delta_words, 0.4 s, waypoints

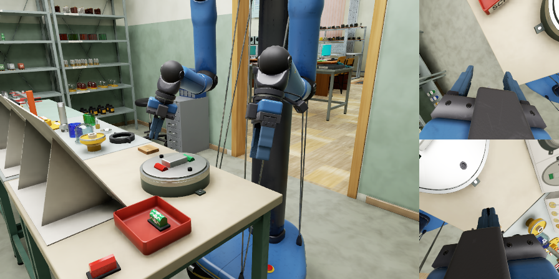R -198 295 960, -33 94 -8, -92 -34 -20, 5. L 113 250 643, -19 92 -33, -5 33 94, 70. Base. Camera 399, -1 31 95, 100 2 0

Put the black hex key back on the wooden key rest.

R left 12 down 24 away 71 tipnear 4 ccw 26 tipleft 8 close 5 L right 0 B500500500
